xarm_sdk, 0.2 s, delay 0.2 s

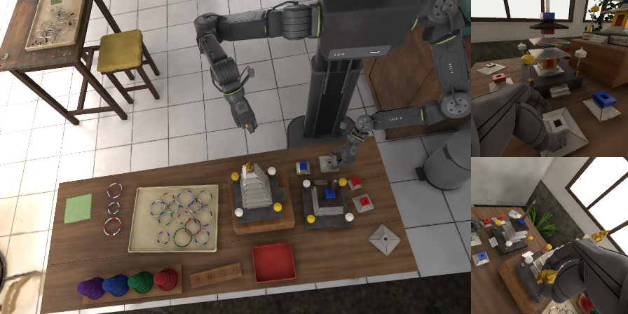R 372 -374 1173, 0 0 -100, 89 45 0, 18, tips 12 24 104, 20 54 105, 5 55 105, -9 36 47, -18 35 43. L 366 -59 831, 3 -64 -77, -100 -4 0, 28, tips 13 -11 105, 12 -67 106, 5 -36 62, -9 -34 54, -18 -32 49. Base. Camera 896 -281 2073, -41 -14 -90, -3 99 -14
right.set_servo_cartesian([372.1, -373.6, 1173.2, -179.9, -0.3, 116.7])
right.set_gripper_position(189)
right.move_thumb(12.4, 24.0, 104.1)
right.move_index(19.8, 54.0, 105.1)
right.move_middle(5.4, 55.2, 104.7)
right.move_ring(-8.9, 36.0, 46.6)
right.move_little(-18.3, 35.0, 42.7)
left.set_servo_cartesian([366.2, -59.3, 831.5, -179.9, -39.8, -87.7])
left.set_gripper_position(297)
left.move_thumb(12.9, -11.0, 104.5)
left.move_index(12.3, -67.4, 105.5)
left.move_middle(5.4, -36.1, 61.9)
left.move_ring(-8.6, -34.4, 54.2)
left.move_little(-17.6, -32.3, 48.6)
base.move(0.0, 0.0, 0.0)

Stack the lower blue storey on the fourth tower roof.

right.set_servo_cartesian([371.9, -373.2, 1173.6, -179.9, -0.2, 116.7])
right.set_gripper_position(30)
right.move_thumb(13.5, 36.1, 101.0)
right.move_index(18.2, 49.1, 103.7)
right.move_middle(5.4, 48.9, 102.8)
right.move_ring(-9.1, 36.3, 46.3)
right.move_little(-17.8, 34.5, 43.1)
left.set_servo_cartesian([395.5, -18.3, 915.1, -179.7, -40.1, -87.8])
left.set_gripper_position(295)
left.move_thumb(13.0, -11.5, 104.5)
left.move_index(12.3, -67.6, 105.5)
left.move_middle(5.5, -36.1, 61.9)
left.move_ring(-8.6, -33.4, 55.6)
left.move_little(-17.6, -32.3, 49.6)
base.move(-0.1, 0.0, 0.0)
